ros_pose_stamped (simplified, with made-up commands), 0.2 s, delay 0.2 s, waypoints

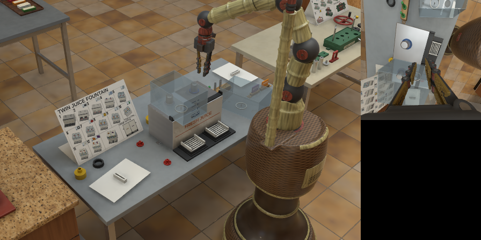R 457 162 374, 0 2 -100, -96 -29 -1, 26. Base. Camera -990 1608 1616, 59 -53 -61, -66 -75 1
pose: {position: {x: 0.4570, y: 0.1616, z: 0.3744}, orientation: {x: -0.804, y: 0.594, z: 0.004, w: 0.009}}
gripper: {position: 0.0260}
base: {forward: 0.0000, left: 0.0000, turn_left: 0.000}

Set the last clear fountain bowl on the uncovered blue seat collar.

pose: {position: {x: 0.4506, y: 0.1204, z: 0.3540}, orientation: {x: -0.556, y: 0.831, z: 0.006, w: 0.003}}
base: {forward: -0.0001, left: 0.0000, turn_left: 0.000}
